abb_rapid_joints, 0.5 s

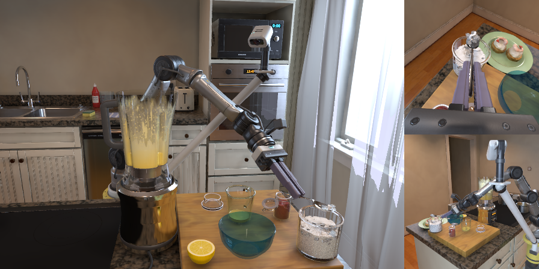R joints -55 28 -1 98 -89 27 -79, 447 447 155, 78 33 -52, 44 -89 9, 6. Camera 1061 137 464, -96 13 -25, 13 99 1
MoveAbsJ [-54.8,28.1,-1.0,98.2,-88.9,26.7,-79.5], vmax, fine, tool0;
g_MoveTo 6.1;

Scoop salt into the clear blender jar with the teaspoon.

MoveAbsJ [-52.7,31.1,-7.6,91.5,-45.8,31.0,-123.3], vmax, fine, tool0;
g_MoveTo 0.4;
